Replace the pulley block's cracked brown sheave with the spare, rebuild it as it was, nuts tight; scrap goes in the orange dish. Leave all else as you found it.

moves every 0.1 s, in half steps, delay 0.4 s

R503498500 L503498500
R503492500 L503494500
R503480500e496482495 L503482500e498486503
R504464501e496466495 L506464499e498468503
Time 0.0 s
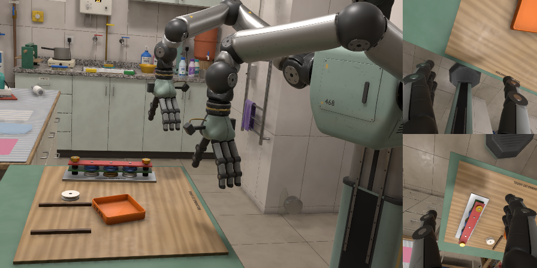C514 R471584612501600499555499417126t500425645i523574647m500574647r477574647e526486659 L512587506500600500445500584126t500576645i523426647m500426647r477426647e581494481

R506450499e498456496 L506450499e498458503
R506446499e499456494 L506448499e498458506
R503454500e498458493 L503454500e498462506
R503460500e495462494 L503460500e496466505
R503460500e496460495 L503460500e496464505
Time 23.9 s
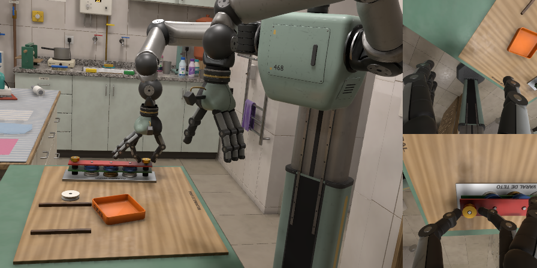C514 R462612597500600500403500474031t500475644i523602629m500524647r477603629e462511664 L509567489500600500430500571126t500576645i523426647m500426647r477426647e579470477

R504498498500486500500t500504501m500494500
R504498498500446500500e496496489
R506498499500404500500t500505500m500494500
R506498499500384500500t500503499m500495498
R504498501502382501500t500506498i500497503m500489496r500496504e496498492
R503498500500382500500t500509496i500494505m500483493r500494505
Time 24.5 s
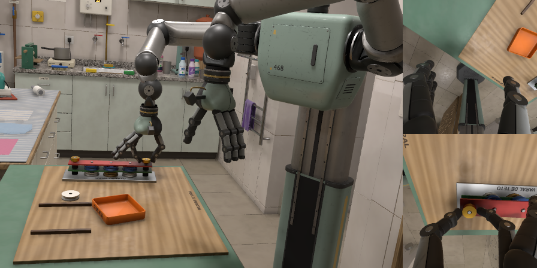C514 R462612597500600500406500465026t500477645i523602629m500520647r477603629e462511664 L509567489500600500430500571126t500576645i523426647m500426647r477426647e579470477

R506498499500380500500t500510496i500494505m500483493r500494505
R504496501500380500500t500511496i500494505m500482493r500494505e498496493
R504496501500378500500i500494505r500494505
R504496501500380500500i500493505r500493505
R506496502500380500500i500493505r500493505e498496493
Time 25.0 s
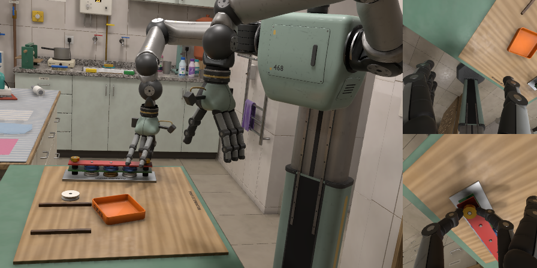C514 R462613596500600500485500401021t500479645i523599632m500518647r477599632e462510663 L509567489500600500430500571126t500576645i523426647m500426647r477426647e579470477

R506496502502380501500i500493504m500483494r500496503
R506496502502380501500i500493504r500495503
R506496502500380500500i500494504r500497502
R504496501501380498500i500494503r500499500e495492496
R503496502500380500500m500484494r500499501
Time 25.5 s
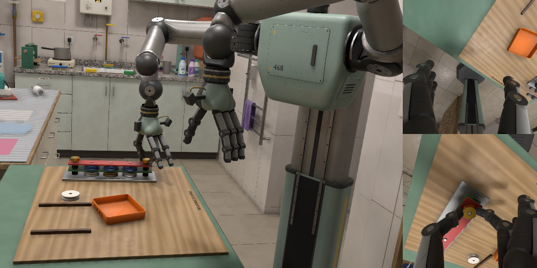C514 R463612596500600500583500444021t500479645i523590639m500518646r477590639e462509663 L509567489500600500430500571126t500576645i523426647m500426647r477426647e579470477

R503496502500380500500i500498501
R503496502502382501500i500497501r500497501
R504496501502382501500i500497501r500501499e495494494
R504496501500378500500
R503496502500378500500
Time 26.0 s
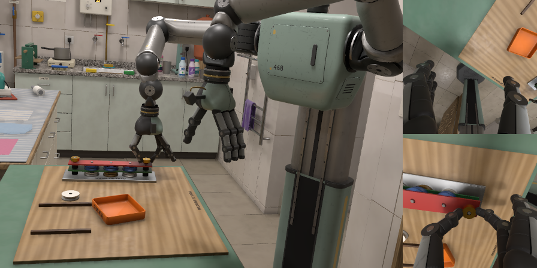C514 R463612597500600500586500551021t500479645i523581644m500517647r477587641e461508663 L509567489500600500430500571126t500576645i523426647m500426647r477426647e579470477

R503496502500382500500e498496493
R504496501500380500500
R503496500500380500500
R503496500500380500500
R504496501502380501500e497494488
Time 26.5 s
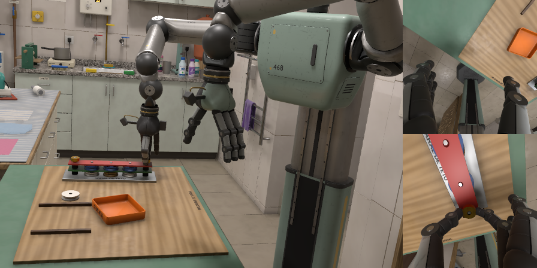C514 R462612597500600500493500600021t500479645i523578645m500517647r477583644e461508663 L509567489500600500430500571126t500576645i523426647m500426647r477426647e579470477

R504496501502388501500
R504496501500430500500
R504498501500474500500
hold
hold
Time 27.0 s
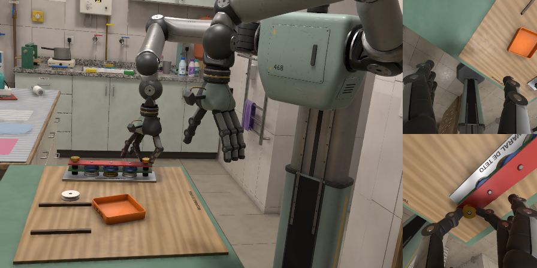C514 R462612597499600500407499538021t500479645i523578645m500518647r477583644e461507663 L509566489500600500430500571126t500576645i523426647m500426647r477426647e579470477

Rt500508497m500487495r500504497
R504496501500510500500t500503499m500495498r500502499
R504496501500550500500t500499500m500501500r500501500
R503498502500590500500e497500498
R503498502500608500500t500499500
R503498500500610500500t500499500m500500499
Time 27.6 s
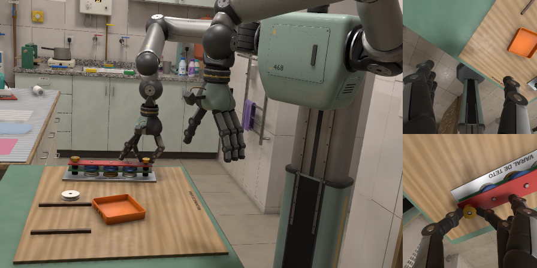C514 R462612596499600500402499517021t500479645i523578645m500518647r477583644e461507662 L509567489500600500430500571126t500576645i523426647m500426647r477426647e579470477

R503498500499612502500t500497500i500504498m500503500r500503498
R503498500499610502500t500496500m500504500e498498499 Le498502503
R504498501500612500500i500504498
R503496500500612500500t500498500i500503498
R504498501500612500500t500501500i500511494r500509494
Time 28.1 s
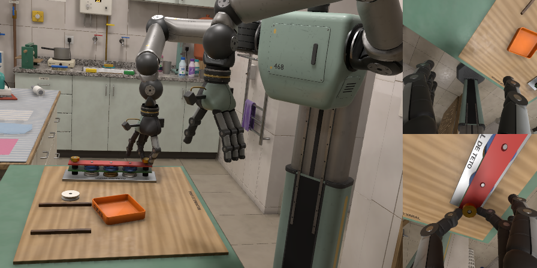C514 R463612597500600501441500581025t500477645i523578645m500520647r477584643e461507663 L509566489500600500430500571126t500576645i523426647m500426647r477426647e579470477

R503498500499612502500t500501500i500513492r500511492
R503498500500610500500i500512492r500513490e496500495
R503498500500610500500i500511492r500508494
R503498500500612500500r500506495
R503498500500612500500
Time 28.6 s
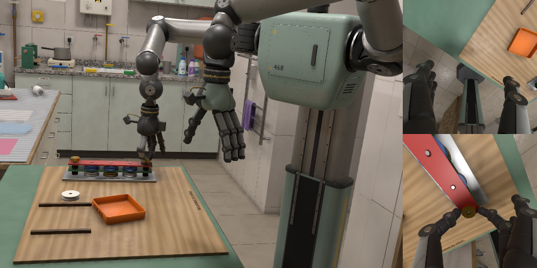C514 R463612597500600500540500591032t500474645i523584642m500524647r477588641e461508663 L509567489500600500430500571126t500576645i523426647m500426647r477426647e579470477

R503498500502612501500i500503497r500502498e496498492 Le496502502
R504498498502610501500
R502496497499610502500i500502498r500501499
R503498500499612502500r500501499
R503498500500612500500e497500498
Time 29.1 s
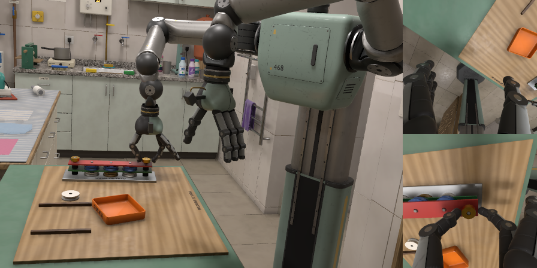C514 R463612597500600500599500511031t500474645i523600631m500524647r477601631e462509664 L509567489500600500430500571126t500576645i523426647m500426647r477426647e579470477

R503498500500610500500
R500498500499610502500
R502498501499612502500
R502498501500612500500e496496495
R503498500500610500500
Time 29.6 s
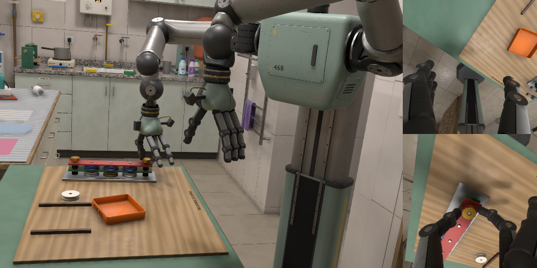C514 R463612596500600500560500420031t500475645i523602629m500524647r477602629e461509663 L509567489500600500430500571126t500576645i523426647m500426647r477426647e579470477

R501496498499612502500
R502498501499612502500
R502498501500612500500
R503498502500604500500
R503498500500564500500
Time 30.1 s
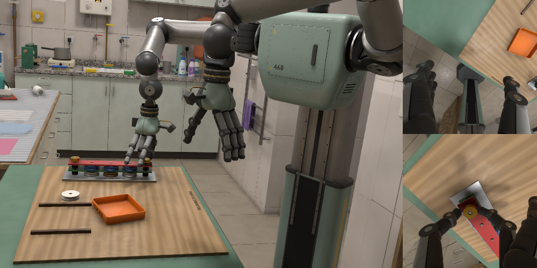C514 R462612596500600500461500408031t500475645i523602629m500524647r477602629e461509663 L509566489500600500430500571126t500576645i523426647m500426647r477426647e579470477

R503498500500524500500
hold
hold
R503498500499496502500t500502500m500497500
R503498500499484502500t500505500m500494500
